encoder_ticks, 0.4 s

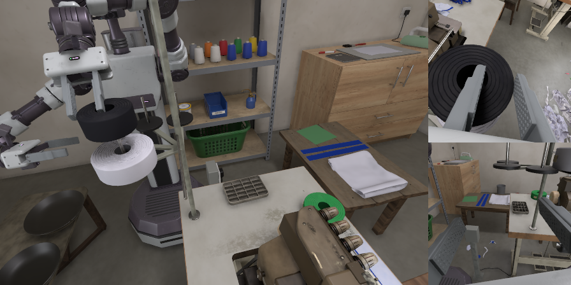R joints 48 57 -29 103 -57 53 -139, 459 -155 266, -10 99 -7, 96 11 27, 104. L joints 143 0 -115 80 -71 1 -5, 662 18 446, 81 10 -57, 12 -99 0, 38. Torso joints 606. Camera 1061 187 625, -80 13 -59, 21 98 -6
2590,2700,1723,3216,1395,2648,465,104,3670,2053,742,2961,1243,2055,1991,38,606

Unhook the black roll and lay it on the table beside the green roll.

2591,2699,1722,3216,1394,2648,465,104,3782,2115,744,3188,1219,2087,2140,17,606
